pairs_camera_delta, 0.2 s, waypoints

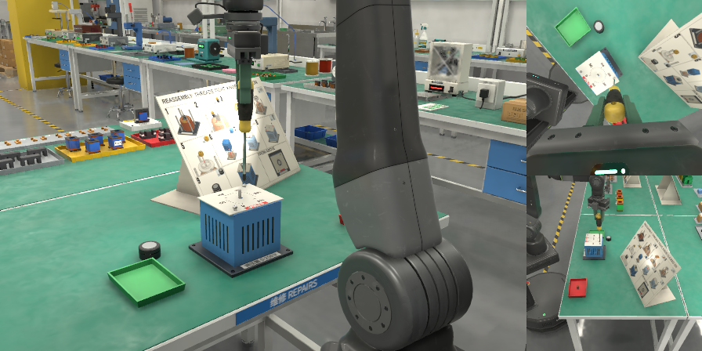R -38 -154 966, -1 95 32, -19 -32 93, 31. Base. Camera 469, 1 -95 -32

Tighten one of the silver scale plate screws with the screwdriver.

position x=+0 y=+2 z=+1 rotation rx=+0.1 ry=-27.0 rz=-9.2 grip=-9 | base forward=+0 left=+0 turn_left=+0.0
